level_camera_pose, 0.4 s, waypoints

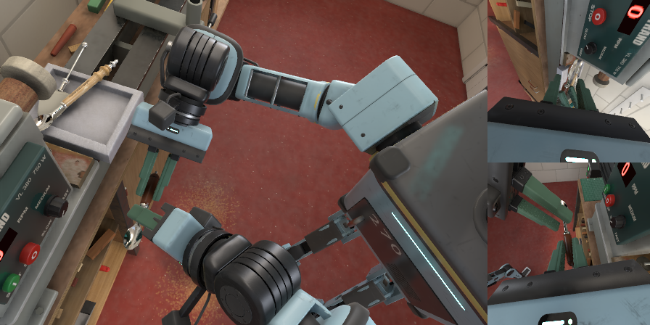R -40 490 199, -25 69 -68, -97 -17 18, 15. L -39 482 147, -64 60 48, -58 -79 22, 30. Camera 798, 19 87 46, 98 -22 0
R490623300475569432403483518015 L490621287436560548442421522030

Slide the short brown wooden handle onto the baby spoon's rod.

R488624305474569433403484520000 L497615282436560548442421522030
